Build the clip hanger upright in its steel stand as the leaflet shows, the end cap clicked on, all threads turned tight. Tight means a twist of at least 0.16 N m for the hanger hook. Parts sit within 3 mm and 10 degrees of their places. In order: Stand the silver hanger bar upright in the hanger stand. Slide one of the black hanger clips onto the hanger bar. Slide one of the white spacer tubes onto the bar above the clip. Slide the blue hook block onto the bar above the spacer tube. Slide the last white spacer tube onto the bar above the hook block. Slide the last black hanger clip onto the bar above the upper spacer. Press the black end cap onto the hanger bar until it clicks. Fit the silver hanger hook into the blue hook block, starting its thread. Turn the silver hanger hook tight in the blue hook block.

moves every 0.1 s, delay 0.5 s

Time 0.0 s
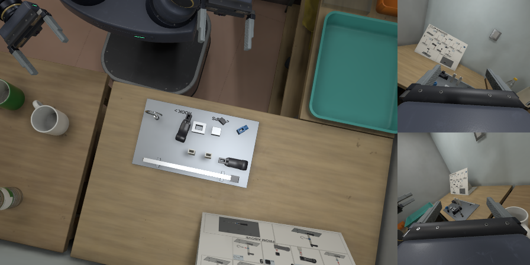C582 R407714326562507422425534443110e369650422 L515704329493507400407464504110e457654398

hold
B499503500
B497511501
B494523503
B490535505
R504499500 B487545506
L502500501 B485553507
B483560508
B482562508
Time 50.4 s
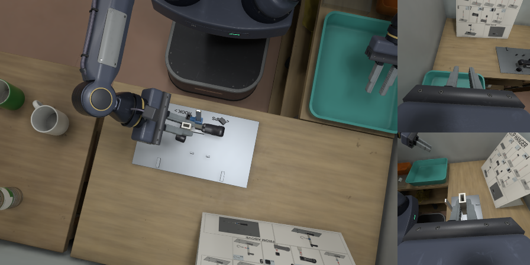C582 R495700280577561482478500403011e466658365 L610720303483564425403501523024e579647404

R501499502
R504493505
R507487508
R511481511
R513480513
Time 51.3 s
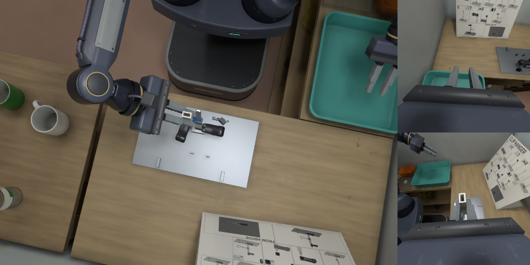C582 R495694283577561483478500402011e466655371 L610720302483564425403501523024e579647404

R499505502
R500505501
R500505501
R500505501
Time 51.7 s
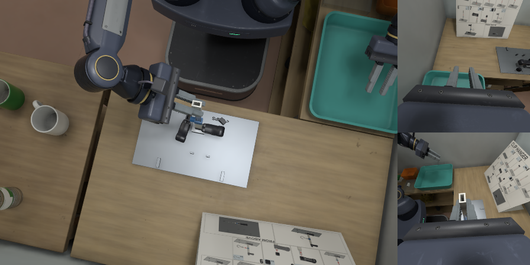C582 R501688288577561482478499403011e467652376 L610720303483564425403501523024e579647404

hold
R499500502
hold
hold
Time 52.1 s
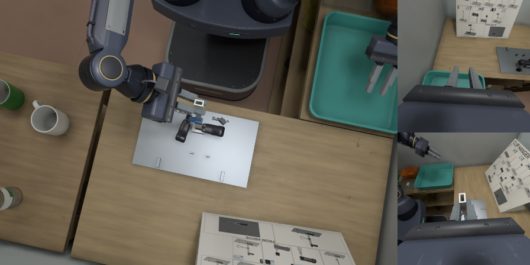C582 R502691288577561482478499403011e467652377 L610720302483564425403501523024e579647404

R500512501
R500525501
R499535501
R499539501
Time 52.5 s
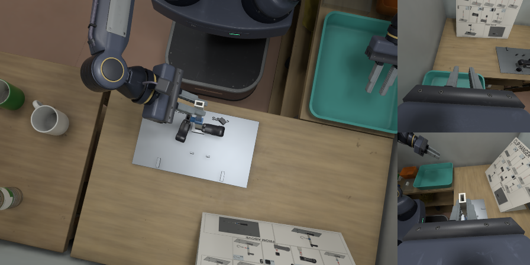C582 R502692288577561482478499403011e467652377 L610720303483564425403501523024e579647404

R500542502e504504491
R500542502
R499534501
R499526501
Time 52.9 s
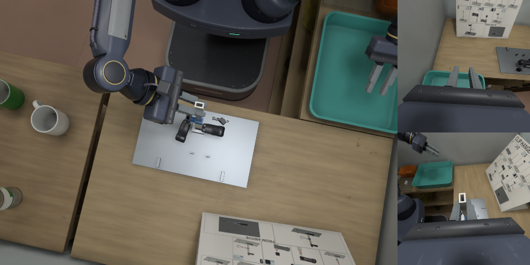C582 R502697288577561482478499402011e467652376 L610720303483564425403501523024e579647404

R500516501
R500509501500501500513
hold
hold
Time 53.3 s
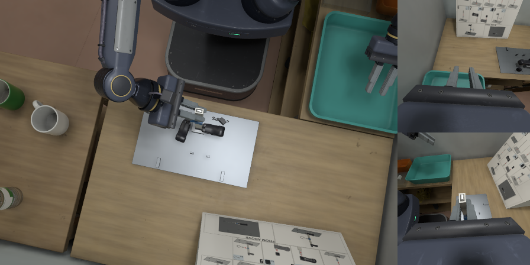C582 R502715289577561482478499402011e468654373 L610720302483564425403501523024e579647404

hold
hold
hold
hold
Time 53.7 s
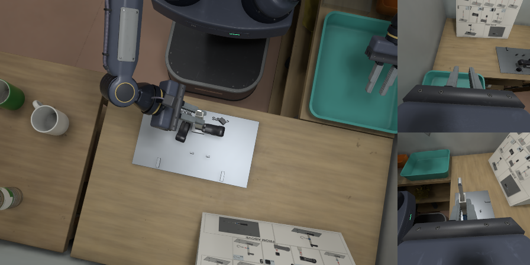C582 R502723288577561482477500403011e468655370 L610720303483564425403501523024e579647404

hold
R488495504
R475491507500499500506
R465489510499498502500
R464492513498496505500
R473500518494490511500
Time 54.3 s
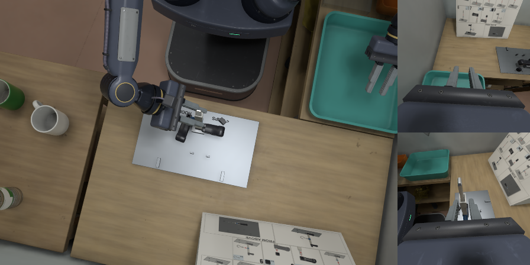C582 R502723288577561482477500403024e468655370 L610720303483564425403501523024e579647404

R484509521491484516500
R491514522490481519500
R492517520490480520500e510494511
R495519517490480521500
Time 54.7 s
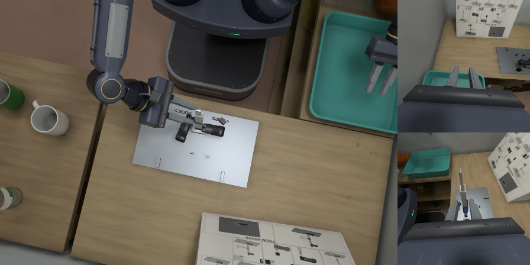C582 R493720291576562482478499402031e464655372 L610720303483564425403501523024e579647404

R497521514489480521500
R500521512489481520500
R501523509490481520500
R502524508490481520500
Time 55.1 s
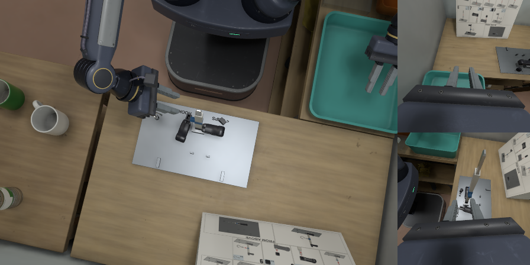C582 R485723299565575489499486401030e463652377 L610720303483564425403501523024e579647404

R502523507490481520500
R503523507489481520500
R503523507489481520500
R502522506489481520500
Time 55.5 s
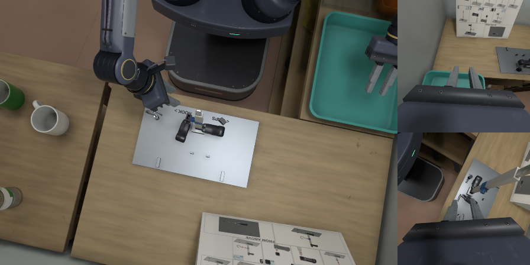C582 R483732304543590492533476409030e468650381 L610720302483564425403501523024e579646404

R503521504489481520500
R509523498490482519500
R515524491491483517500
R517521486493487514500
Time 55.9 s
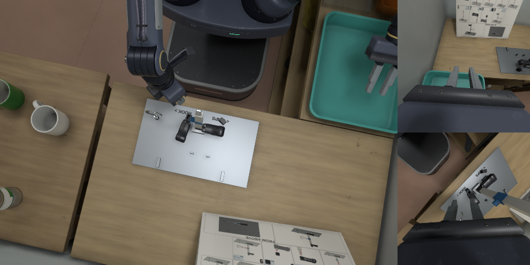C582 R485742307518597487563478426030e474649384 L610720303483564425403501523024e579646404

R515515486495492509500
R509508492497496504500
R503502498
hold
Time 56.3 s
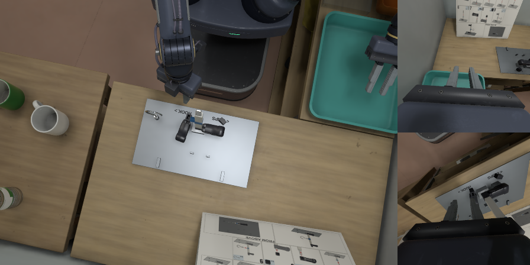C582 R487752308495596474586490449030e484649386 L610720303483564425403501523024e579646404

R499499501
hold
hold
hold
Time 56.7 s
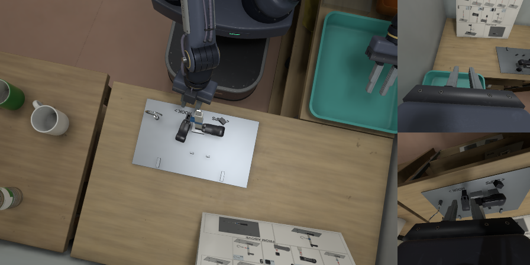C582 R493759302485593466593500462030e496654382 L610720302483564425403500523024e579646404

R498499501
hold
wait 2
R499509498
R498518496500499500500
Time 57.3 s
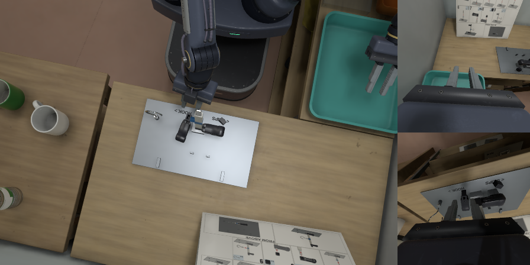C582 R493759302486593465593500462030e496653382 L610720303483564425403500523024e579646404

R497523495
R497523496
R498522497
R499519498
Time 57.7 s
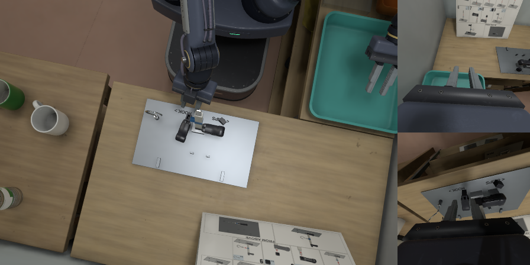C582 R493759302486593465593500462030e496653382 L610720303483564425403500523024e579646404

R499511499
hold
hold
R499499501500500500470
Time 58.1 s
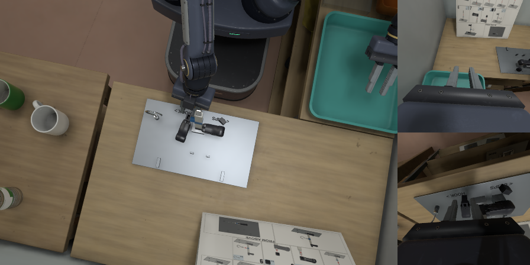C582 R492769300486593466593500463030e498657375 L610720303483564425403500523024e579646404

hold
hold
hold
hold
hold
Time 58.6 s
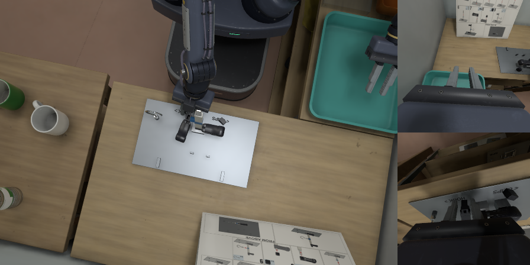C582 R491773299486593466593500463030e499660372 L610720302483564425403500523024e579646404

hold
hold
hold
R500488502
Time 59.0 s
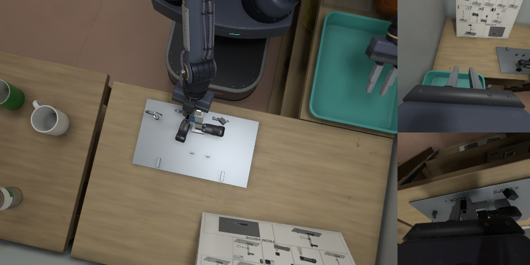C582 R491773299486593466593500463014e499660372 L610720302483564425403500523024e579646404

R501476506
R504471520499498500500
R507475535500496500500
R511478545500495500500
R511480547500494500500
R511475545500490500500
R511467539500486500500e467486548
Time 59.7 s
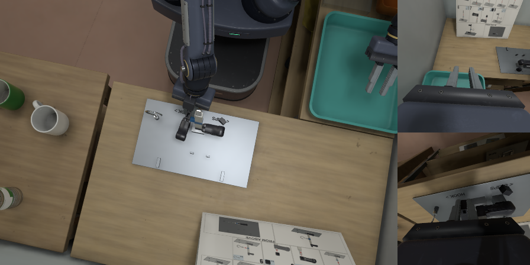C582 R492767301486593465593500463014e498657375 L610720302483564425403500523024e579646404

R509459526501480500500e454489539
R508453513501476501500e443494526
R506449502500473500500e442498515
R505447497500472500500
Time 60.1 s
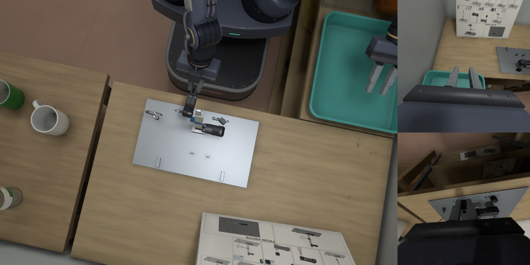C582 R497757319489593464596500471014e494650393 L610720303483564425403500523024e579646404

R505447495500472500500
R505447493500472500500
R503450491499471500500
R502455487499471500500
